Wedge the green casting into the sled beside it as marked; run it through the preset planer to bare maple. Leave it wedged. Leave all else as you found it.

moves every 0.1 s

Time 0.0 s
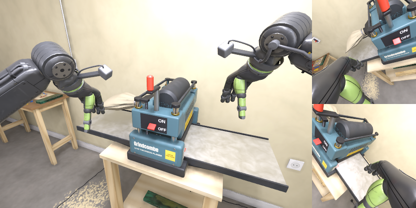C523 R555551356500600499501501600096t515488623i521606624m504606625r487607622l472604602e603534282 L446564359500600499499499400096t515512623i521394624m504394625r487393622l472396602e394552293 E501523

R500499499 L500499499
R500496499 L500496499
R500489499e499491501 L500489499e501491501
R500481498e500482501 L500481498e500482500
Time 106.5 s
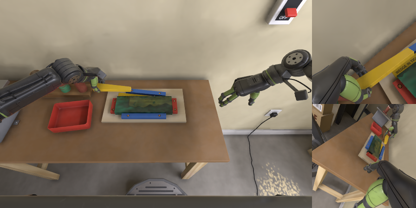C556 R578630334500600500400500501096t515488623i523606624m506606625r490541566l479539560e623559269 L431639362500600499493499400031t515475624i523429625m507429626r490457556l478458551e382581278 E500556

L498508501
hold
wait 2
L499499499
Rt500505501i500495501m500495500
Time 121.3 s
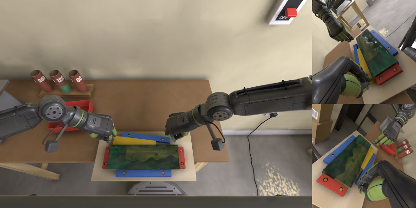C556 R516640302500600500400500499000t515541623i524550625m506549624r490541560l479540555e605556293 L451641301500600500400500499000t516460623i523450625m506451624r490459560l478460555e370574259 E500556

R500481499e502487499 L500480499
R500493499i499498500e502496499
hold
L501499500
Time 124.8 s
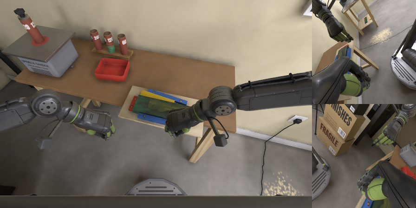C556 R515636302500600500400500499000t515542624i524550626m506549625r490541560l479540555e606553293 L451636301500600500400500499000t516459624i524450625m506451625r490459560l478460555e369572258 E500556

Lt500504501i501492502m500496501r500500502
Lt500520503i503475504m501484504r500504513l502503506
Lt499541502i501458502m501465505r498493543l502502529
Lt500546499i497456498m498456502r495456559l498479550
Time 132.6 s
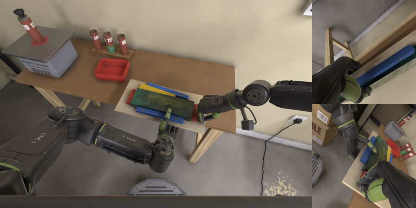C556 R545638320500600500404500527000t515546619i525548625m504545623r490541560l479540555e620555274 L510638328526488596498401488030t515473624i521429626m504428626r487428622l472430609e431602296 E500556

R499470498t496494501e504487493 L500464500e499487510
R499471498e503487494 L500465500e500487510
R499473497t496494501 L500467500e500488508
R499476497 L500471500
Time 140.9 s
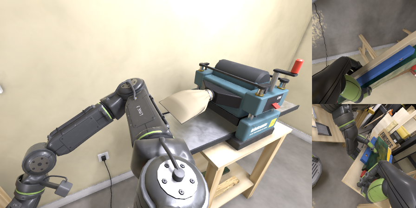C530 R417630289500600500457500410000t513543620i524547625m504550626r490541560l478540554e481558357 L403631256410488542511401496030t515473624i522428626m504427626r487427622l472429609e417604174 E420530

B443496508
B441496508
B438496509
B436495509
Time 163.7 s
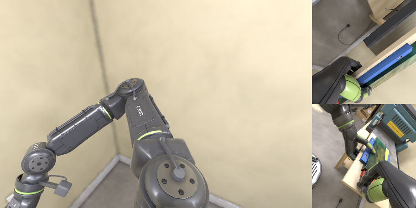C530 R417630289500600500457500410000t513542621i524548625m505550626r490541560l478540554e480558357 L403632256410490542509401497030t515472624i521427626m504427626r487428622l472431610e416604174 E420530

B502505493
Rm500501500 B502505494
B502504495
B502503496
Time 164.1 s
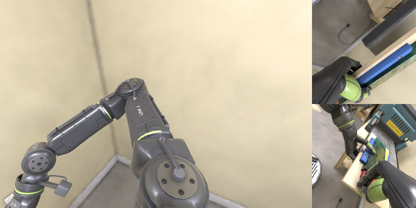C530 R417630289500600500457500410000t513542621i524548625m505550626r490541560l478540554e480558357 L403632256410490542510401497030t515472624i521427626m504427626r487428622l472431610e416604174 E420530

Rm499500500 B502502496
Rm499500500
Rm500499500 B500501499
Rm501500500
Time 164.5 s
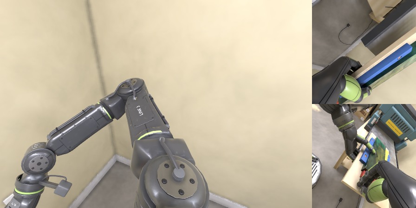C530 R417630289500600500457500410000t513542621i524548625m504550626r490541560l478540554e480558357 L403632256410490542509401497030t515472624i521427626m504427626r487428622l472431610e416604174 E420530

B501502497
B502503495
hold
hold
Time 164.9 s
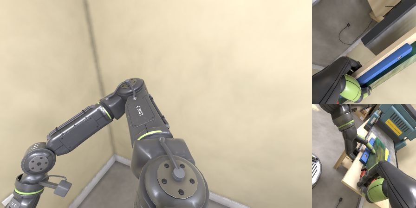C530 R417630289500600500457500410000t513542621i524548625m505550626r490541560l478540554e480558357 L403632256410490542509401497030t515472624i521427626m504427626r487428622l472431610e416604174 E420530

hold
hold
hold
hold
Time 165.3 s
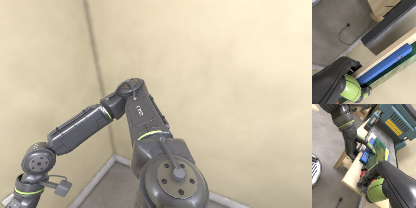C530 R417630289500600500457500410000t513542621i524548625m505550626r490541560l478540554e480558357 L403632256410490542510401497030t515472624i521427626m504427626r487428622l472431610e416604174 E420530

Lt499470487
hold
Ll501503499
Lm501515496
R501499499m500499500 L501499499500500500500
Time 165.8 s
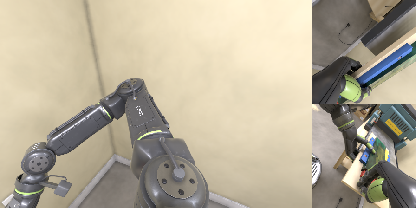C530 R417630289500600500457500410000t513542621i524548625m505550626r490541560l478540554e480558357 L403632256410490542510401497030t515472624i521427626m504427626r487428622l472431609e416604174 E420530

Ll500502500 E507501
Rt499500501 E525504
Rm500499499 E552509
E583515
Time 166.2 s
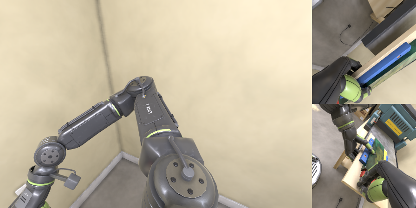C531 R422629296500600500449500414000t513542622i524548625m505551627r490541560l478540554e491558358 L406632264414492550507400497030t515472624i521427626m504427626r487428622l472432609e412604181 E425531

E612520
R502499498 E636524
E653527
E662529
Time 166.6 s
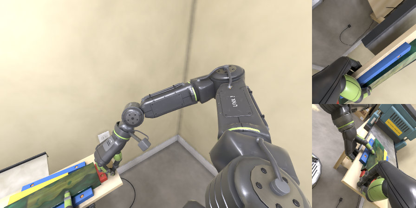C537 R468627324500600500412500452000t513543622i524548625m505551627r490541560l478540554e559555343 L438630306452492587505400493030t515472624i521427626m504427626r487428622l472432609e400602231 E456536

E664529
E658528
E644525
E624522
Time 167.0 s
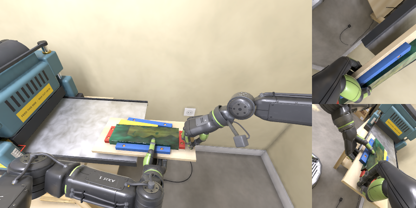C544 R537624321500600500402500519000t513543622i524548625m505551627r490541560l478540554e619553278 L502627327518492598499400492030t515472624i521427626m504427626r487428622l472432609e425599292 E495543

E597517
E565512
hold
hold
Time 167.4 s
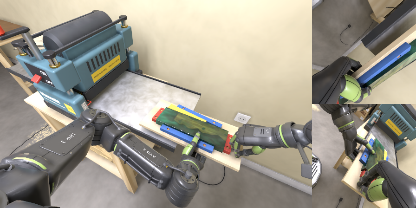C547 R566623303500600500414500551000t513543622i524548625m505551627r490541560l478540554e628551234 L535626320550492586497400493030t515472624i521427626m504427626r487428622l472432609e451597314 E515547

hold
Lr501505499
hold
hold
hold
hold
hold
hold
hold
hold
hold
Rt500499500
hold
hold
hold
hold
hold
hold
hold
hold
hold
hold
Rt499500500
hold
Rm500498499
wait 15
Lr500505499
hold
hold
hold
hold
Lm501515495
hold
hold
hold
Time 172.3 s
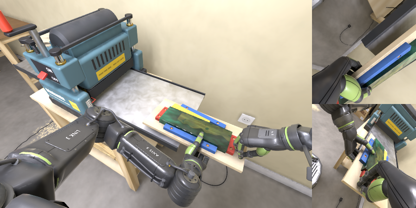C547 R567623302500600500415500552000t513543622i524548625m505551626r490541560l478540554e628551232 L536626319552492585496400493030t515472624i521427626m504427626r487428622l472432609e452597314 E516547

R498502510501500499500 L498498510503499498500
R497504522502499499500 L497501521
R495506529 L496503530503499498500
R495506531501499499500 L495504531503499498500
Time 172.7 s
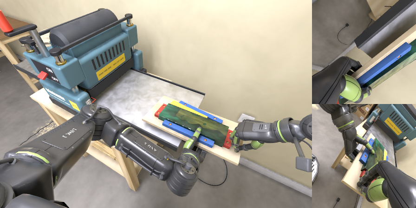C547 R566625310501600501414500551000t513543622i524548625m505551626r490541560l478540554e626552240 L536628327550490586495401491030t515472624i521427626m504427626r487428622l472432609e449596316 E516547

R496504525501499498500 L496502525503499498500
R497502515 L497499516503499498500
R498503505 L499500506
R499506499i500499500 L500503501
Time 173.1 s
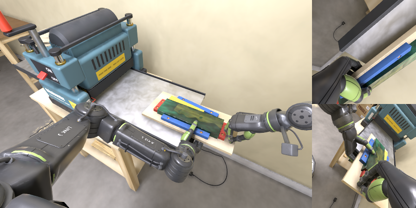C547 R566627318502600502414501551000t513543622i524548625m505551626r490541560l478540554e624552246 L535630334549488586494401490030t515472624i521427626m504427626r487428622l472432609e446595316 E516547

R499508497500500501500e499503503 L500506499
R499508497499500501500e499504503 L499507499m500514496
R498508498499500501500e499505503 L498508499
R498508498499500501500e499505503 L498508499
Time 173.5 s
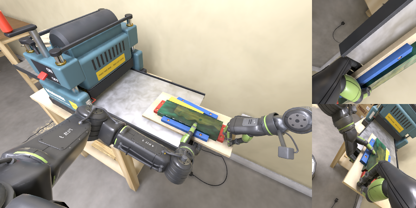C547 R566631317501600501414500551000t513542622i524548625m505551626r490541560l478540554e624554248 L535634335549487586494401489030t514473624i521428626m504428626r487428622l472431609e446597315 E516547

Li499524493m501514496
R499500499 L499499499l500502500
hold
Lt501469488
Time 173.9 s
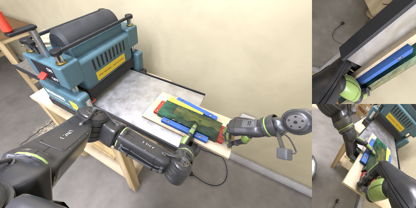C547 R566632317500600500414500551000t513542622i524548625m505551626r490541560l478540554e624555248 L535636335549487586494401488030t514473624i521428626m504428626r487428622l472430609e446598315 E516547

hold
hold
hold
Lt502469488
hold
Ll499503500
hold
hold
Ll500504500
hold
hold
Lt503469488l500504499
hold
hold
Ll500503500
hold
hold
hold
hold
hold
Lt503469488
hold
hold
hold
hold
Lm500514496
hold
Lt504469488
Ll501504499
hold
Ll500503500
Ll500502500
hold
Ll500503500
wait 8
Lt504469488
hold
hold
R502500506503496506500 Lt502480494i500515497m500508498r500503499l500502500
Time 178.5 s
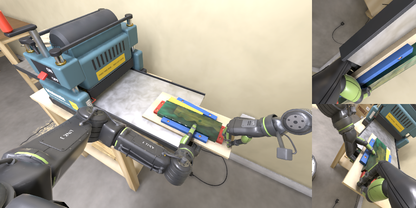C547 R566632317499600500413499550000t513542622i524548625m505551626r490541560l478540554e624555248 L535636335549487586494401488030t515473624i521428626m504428626r487428622l472431610e446598315 E516547

R506502512506492512500 Lt500497500i500503500m500502500r500501500l500501500
R509503515507491515500 Lt500502500i500498500m500498500r500498500l500498500
R508502515507490515500 Lt500504500i500497500m500497500r500496500l500496500
R505502514507491514500 Lt500510499i500494499m500494499r500494500l501493500
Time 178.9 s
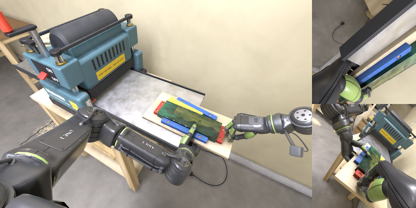C547 R568634324476597508410475536000t513542622i524548625m505551626r490541560l478540554e623566247 L535636335549486586494401488038t515476624i522422626m504423626r487423622l472426610e446598315 E516547

R501502513506493512500 L498497498t500513500i499492499m500491499r501492499l501491499
R494502511504496507500 L493498487t500510500m500492498r501491499l500491499
R486501509 L488499475i499496499l500492499
R480500509m500501500 L484500470i500501500m500502500r500501500l499498500
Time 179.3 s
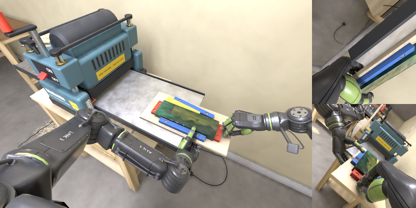C547 R565634329467594512412465531000t513541622i524548625m505549625r490541560l478540554e620573251 L532635328549486586493401488057t515487624i521415625m504414625r488414621l473415609e445599314 E516547

R477500511e492499517 L484499471i500504500m500505500r500504500
R476500512t500500499 L486497472m500505501r500505500
R477501511m500501501 L488491475l500501500
R478500511 L493479484
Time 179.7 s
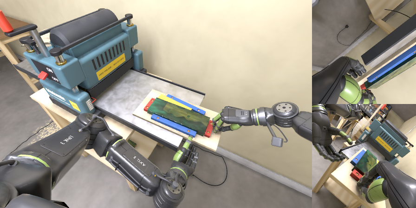C547 R557634334467594512412465531000t513541621i524548625m505548625r490541560l478540554e618573257 L527632317549487586493401488053t515487624i521419625m504419625r488419621l472417609e444602312 E516547

R478500511 L496468493t500499501
R477501511 L493464501e500485510
R476501511 L485467507e490481512
R476501511m500503501 L472478515501498499500
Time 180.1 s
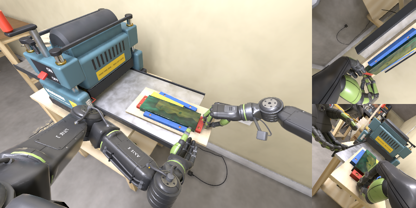C547 R548634340467594512412465531000t513540621i524548625m505548625r490541560l478540554e613574263 L522618319549486586493401488052t515487625i521419625m504419626r488419621l472417609e442597316 E516547

R477501511 L459488520
R477500511e487498517 L452493524500498500500
R476500510 L450494525500497500500
R477500510 L451495526500497500500
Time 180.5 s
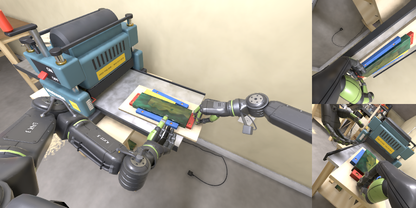C547 R540634344467594511411465531000t513540621i524548625m505548625r490541560l478540554e609574269 L502615329546486588494401488052t515486625i521419625m504419626r488419621l472417609e421588316 E516547

R478500511 L451495527501498500500
R477500511t499500500 L451495528501498500500
R477500511t499500500 L450495527500497500500
R478500510t500501500 L449494523500497500500
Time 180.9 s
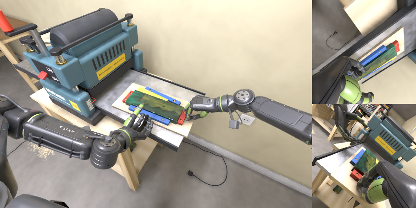C547 R531634349467594511411465531000t513540621i524548625m505548625r490541560l478540554e603575275 L481613341542486590494401487052t515486625i521419625m504419626r488419621l472417609e395576306 E516547

R480500509t500501500 L448493519500498500500
R487500506 L449492514500498500500
L449490510500497500500
R499500499 L449489506500497500500
